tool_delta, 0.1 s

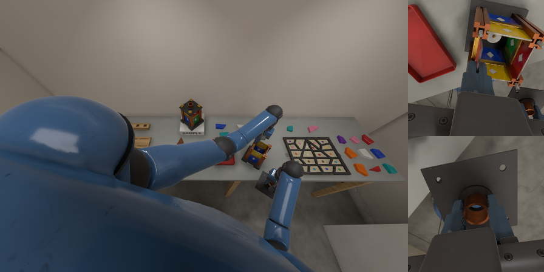R 368 770 200, 0 100 0, 81 0 -59, 33. L 319 693 435, -4 100 -6, 81 0 -58, 2. Base. Camera 891, 0 83 56, 100 0 0

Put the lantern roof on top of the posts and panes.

R500500499500500500467 L500500505500504500498 B500500500
